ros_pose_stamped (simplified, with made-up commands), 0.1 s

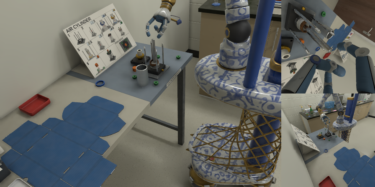R 432 117 1022, -3 77 -64, -1 64 77, 47, tips 0 29 102, 29 17 147, -28 16 147. Base. Camera -215 1106 1580, 49 -62 -61, -82 -56 -10
pose: {position: {x: 0.4323, y: 0.1167, z: 1.0218}, orientation: {x: 0.012, y: -0.905, z: -0.425, w: 0.010}}
gripper: {position: 0.0467}
thumb: {thumb_x: 0.0000, thumb_y: 0.0286, thumb_z: 0.1024}
index: {index_x: 0.0287, index_y: 0.0165, index_z: 0.1466}
middle: {middle_x: -0.0281, middle_y: 0.0161, middle_z: 0.1466}
base: {forward: 0.0000, left: 0.0000, turn_left: 0.000}

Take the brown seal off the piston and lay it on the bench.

pose: {position: {x: 0.4329, y: 0.1157, z: 1.0220}, orientation: {x: 0.013, y: -0.903, z: -0.429, w: 0.012}}
gripper: {position: 0.0465}
thumb: {thumb_x: 0.0000, thumb_y: 0.0287, thumb_z: 0.1020}
index: {index_x: 0.0288, index_y: 0.0164, index_z: 0.1464}
middle: {middle_x: -0.0288, middle_y: 0.0161, middle_z: 0.1473}
base: {forward: 0.0001, left: 0.0000, turn_left: 0.000}
